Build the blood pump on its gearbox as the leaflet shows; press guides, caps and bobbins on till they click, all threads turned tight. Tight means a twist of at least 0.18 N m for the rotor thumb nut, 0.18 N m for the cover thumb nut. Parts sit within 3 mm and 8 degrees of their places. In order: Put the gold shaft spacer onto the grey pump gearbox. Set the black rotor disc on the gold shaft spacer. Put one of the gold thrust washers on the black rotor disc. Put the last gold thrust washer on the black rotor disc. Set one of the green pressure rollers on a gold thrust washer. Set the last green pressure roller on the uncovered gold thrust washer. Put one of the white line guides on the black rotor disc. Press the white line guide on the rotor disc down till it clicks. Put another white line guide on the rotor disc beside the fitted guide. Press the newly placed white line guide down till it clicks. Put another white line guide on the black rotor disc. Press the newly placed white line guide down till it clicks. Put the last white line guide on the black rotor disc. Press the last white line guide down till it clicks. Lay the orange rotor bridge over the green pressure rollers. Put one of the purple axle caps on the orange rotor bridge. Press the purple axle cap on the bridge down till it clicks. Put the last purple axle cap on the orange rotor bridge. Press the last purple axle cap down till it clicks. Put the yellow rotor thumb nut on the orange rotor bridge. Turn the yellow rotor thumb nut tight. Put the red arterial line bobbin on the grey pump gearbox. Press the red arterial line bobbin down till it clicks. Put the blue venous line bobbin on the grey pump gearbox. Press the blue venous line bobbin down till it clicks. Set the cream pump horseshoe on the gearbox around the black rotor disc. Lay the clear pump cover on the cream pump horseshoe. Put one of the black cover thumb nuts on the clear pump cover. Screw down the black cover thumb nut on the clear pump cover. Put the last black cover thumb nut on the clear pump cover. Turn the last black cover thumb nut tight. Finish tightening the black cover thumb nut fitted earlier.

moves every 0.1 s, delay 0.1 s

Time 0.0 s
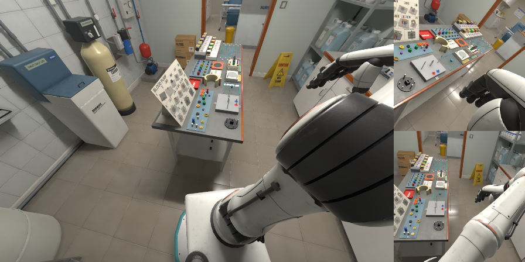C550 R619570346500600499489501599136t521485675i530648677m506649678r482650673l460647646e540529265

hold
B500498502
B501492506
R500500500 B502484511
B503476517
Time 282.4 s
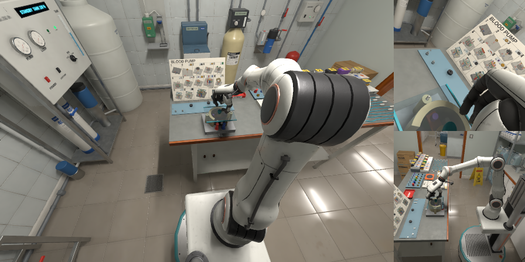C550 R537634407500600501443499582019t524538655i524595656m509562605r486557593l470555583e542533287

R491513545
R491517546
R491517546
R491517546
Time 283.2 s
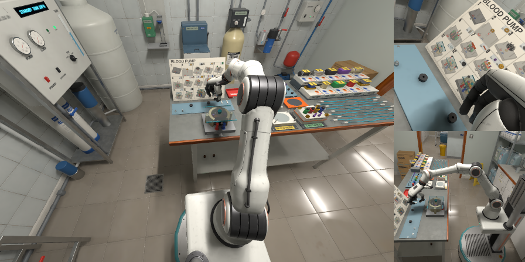C550 R529648449501600498442502582019t524538655i524595656m509562605r486557594l469555584e543558328

R496524521
R498525512
R499522506
R500512501
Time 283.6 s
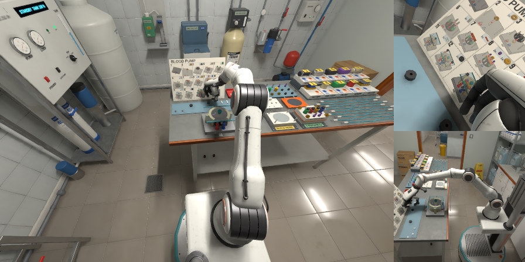C550 R527658457500600498442502582019t524538655i524595656m509562605r486557594l469555584e543566334

hold
hold
hold
hold
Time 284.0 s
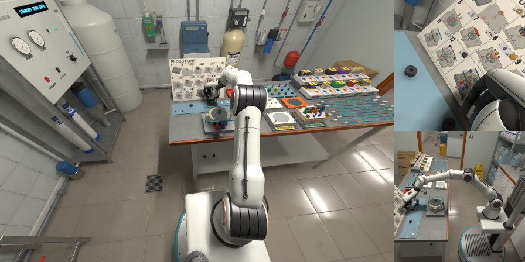C550 R527660457500600499442501582019t524538655i524595656m509562605r486557594l469555584e543566334

hold
hold
R501500500
hold
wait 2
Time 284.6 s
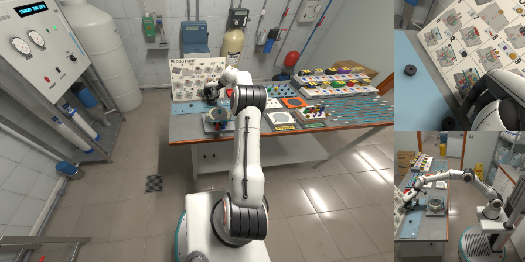C550 R528661457500600499442501582019t524538655i524595656m509562605r486557594l469555584e543566334

R497503496
R494508494501499500500
R494509495
R497508497
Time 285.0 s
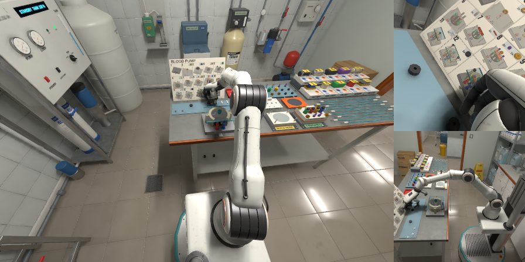C550 R526664456501600500442500581019t524538655i524595656m509562605r486557594l469555584e542565334

R499507498
R499506499
R500503499
hold
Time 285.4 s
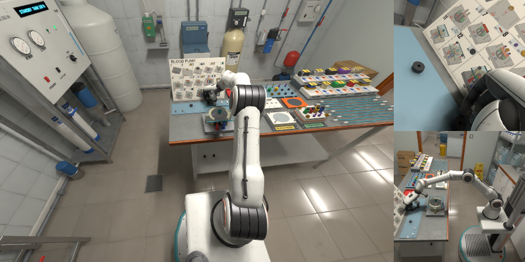C550 R525666456500600500442500581019t524538655i524595656m509562605r486557594l469555584e542566334

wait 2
Rt500503500i500498500
Rt501505500i501496500
Ri501496500
Ri500495500
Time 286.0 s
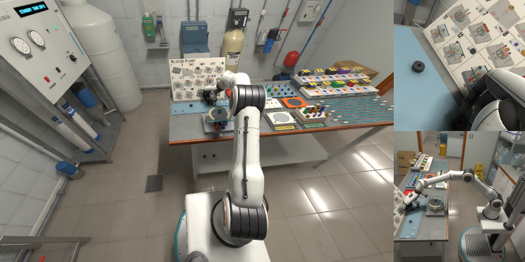C550 R525667456500600500442500581016t524541655i524594656m509562605r486557594l469555584e542566334

Ri500496500
Rt500501500i500496500
Rt500502500i501495500
Rt500503500
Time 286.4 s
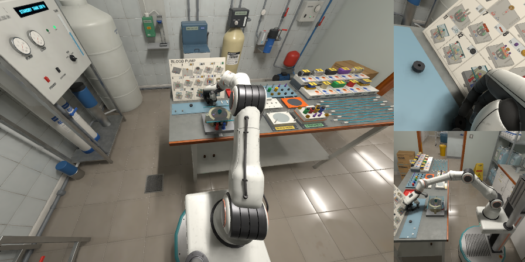C550 R525666456500600500442500581011t525543655i525589656m509562605r486557594l469555584e542566334

Rt500499500i500499500
Rt500505498i500496498m500500498r500500498l501501499
Rt501510495i501491495m500499495r500500496l501501496
Rt501515494i502487493r500500496
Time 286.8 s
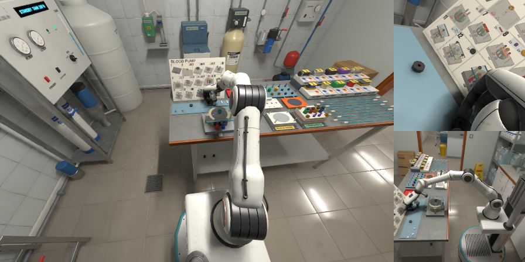C550 R525666456500600500442500581008t524545654i525586656m509562604r486557593l470556584e542566334

Rm500500495r500500496l501501496
Rt502514495i503487494m500500495r500500496l501501497
Rr500500496l501501497
Rm500500496r500501496l500501497
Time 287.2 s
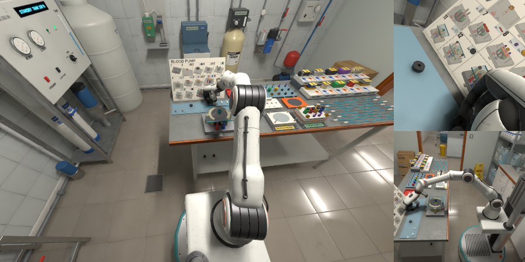C550 R525667456500600500442500581006t524546654i525586655m509561598r486557588l470557579e542566334

Rm500500496r499501496l500501497
R500496499
R500485498m500501496r499501496l500501497
R500472496
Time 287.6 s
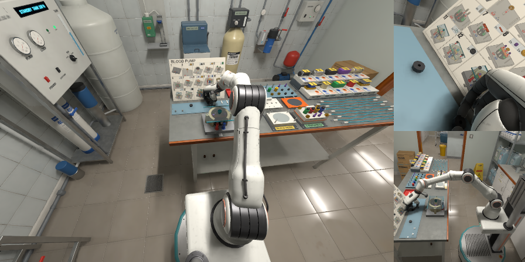C550 R525666455500600500442500581006t524546654i527586656m509561593r486558583l470558575e542565333

R499461489
R498458481m500502498r500502498l500501498
R496463471
R495471462499501500500
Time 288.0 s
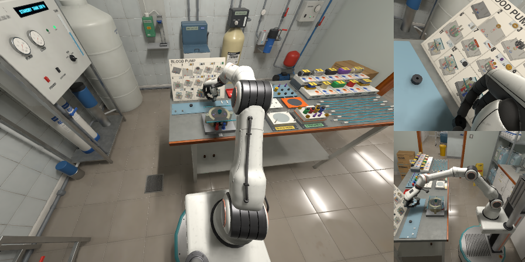C550 R525649450500600501442499581007t524546654i527586656m509563590r486560580l469560573e541554324

R495480456
R495485452
R495489451
R494490451499501500500
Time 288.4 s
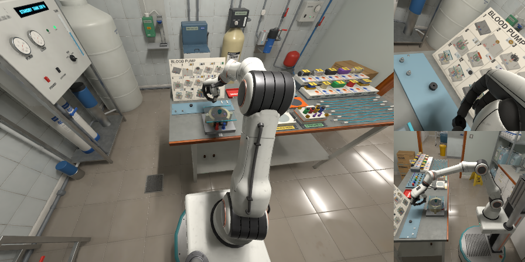C550 R523641433500600501443499582007t524546654i527586656m509564589r486560579l469560572e540543310

R494490451
R494490452
R495491456498500500500
R496494463
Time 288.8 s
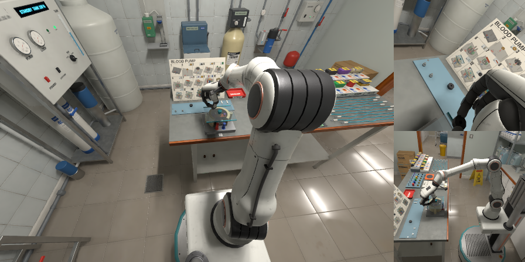C550 R520636410500600502444499583007t524546654i527586656m509564589r486560579l469560572e538532286

R497501473t504513495i501487494r500501500
R498506484
R499506494
hold
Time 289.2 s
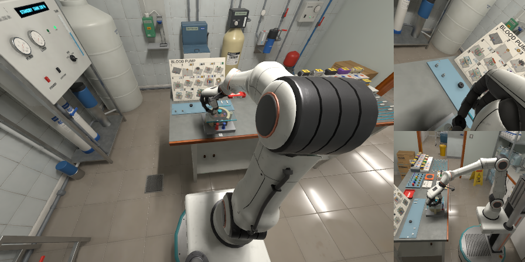C550 R519637400500600501444499583007t526546654i525585656m509564589r486561580l469560572e538531280

R500500499499500500500
hold
hold
hold
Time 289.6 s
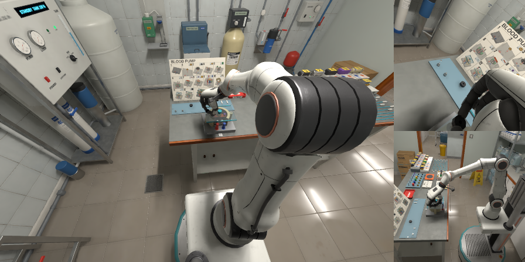C550 R518637400501600500444500583007t526546654i525585656m509564589r486561580l469560572e538531281

R501501499
R501503500
R501505500
R501505499
R500504499
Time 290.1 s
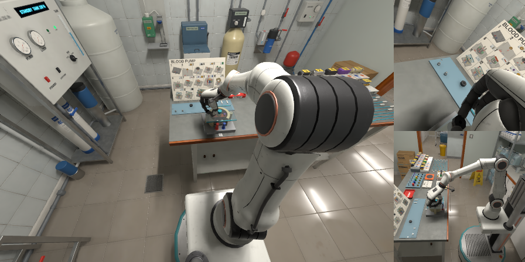C550 R519639400501600500444500583007t526546654i525585656m509564589r486561580l469560572e538531282

R500504500
R500504500
R500504499501500500500
R500499499500500500500
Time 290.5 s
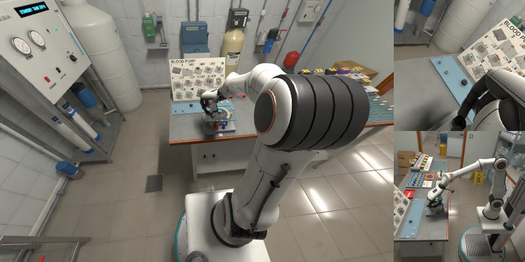C550 R519641400500600500444500583007t526546654i525585655m509564589r486561580l469560572e538531282

hold
hold
Rt500514494
hold
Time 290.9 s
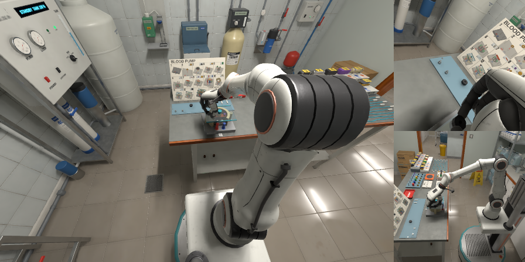C550 R519641400500600500444500583007t526546654i525585656m509564589r486561580l469560572e538531282

hold
Rt501511496i502490496
Rt501504499i501496499
Rt501500500i500501500
Rt501499500
Rt500498499i499502499
Rt500498500i500502500
